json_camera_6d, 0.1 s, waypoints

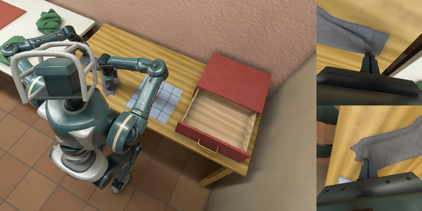R -284 -128 1160, -5 48 87, -21 -86 46, 3. L -486 -348 1268, 5 29 96, -93 -32 15, 3. Base. Camera 1801, 6 -50 -86
{"right": {"position": [-0.284, -0.128, 1.160], "rotation": [-0.977, 0.157, -0.147, -0.208, -0.862, 0.462], "gripper": 0.003}, "left": {"position": [-0.486, -0.348, 1.268], "rotation": [-0.352, 0.900, -0.255, -0.934, -0.323, 0.149], "gripper": 0.003}, "base": [0.000, 0.000, 0.000]}

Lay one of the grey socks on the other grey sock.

{"right": {"position": [-0.298, -0.105, 1.174], "rotation": [-0.974, 0.162, -0.157, -0.218, -0.858, 0.465], "gripper": 0.002}, "left": {"position": [-0.502, -0.323, 1.283], "rotation": [-0.354, 0.901, -0.252, -0.933, -0.322, 0.157], "gripper": 0.001}, "base": [0.000, 0.000, 0.000]}
